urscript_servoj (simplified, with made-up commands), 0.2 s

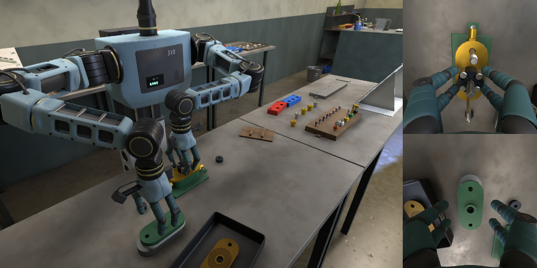R joints 101 64 -114 108 -90 75 45, 451 -292 88, 0 0 -100, -100 2 0, 69, tips 19 -43 131, 19 43 131, -19 43 131, -19 -43 131. L joints 77 0 -93 98 -104 88 100, 323 -98 71, 0 0 -100, 100 3 0, 37, tips 19 27 131, 19 -26 131, -19 -26 131, -19 26 131. Torso joints 732. Base. Camera 834 -503 554, -63 60 -49, 70 72 -2
right: servoj([1.7614, 1.1164, -1.9845, 1.8899, -1.5723, 1.3116, 0.7795])
right: rq_move(97)
right: set_thumb([0.019, -0.043, 0.131])
right: set_index([0.019, 0.043, 0.131])
right: set_middle([-0.019, 0.043, 0.131])
right: set_ring([-0.019, -0.043, 0.131])
left: servoj([1.3450, 0.0035, -1.6313, 1.7138, -1.8103, 1.5394, 1.7520])
left: rq_move(171)
left: set_thumb([0.019, 0.027, 0.131])
left: set_index([0.019, -0.026, 0.131])
left: set_middle([-0.019, -0.026, 0.131])
left: set_ring([-0.019, 0.026, 0.131])
set_torso([0.732])
set_base([0.000, 0.000, 0.0000])

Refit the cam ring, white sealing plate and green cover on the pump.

right: servoj([1.7552, 1.1085, -1.9865, 1.8898, -1.5762, 1.3043, 0.7879])
right: rq_move(96)
right: set_ring([-0.019, -0.044, 0.131])
left: servoj([1.3542, 0.0048, -1.6200, 1.7193, -1.7998, 1.5501, 1.7533])
left: rq_move(168)
left: set_index([0.019, -0.027, 0.131])
left: set_middle([-0.019, -0.027, 0.131])
set_base([0.000, 0.000, 0.0001])
